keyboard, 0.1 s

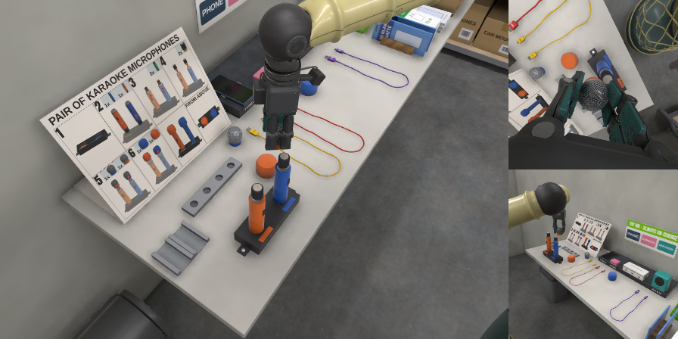R 51 575 548, -1 100 1, 8 1 -100, 40. Base. Camera 815, 1 79 62, 100 -1 0

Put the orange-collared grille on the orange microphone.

> a12 f1 s20 q3 x40
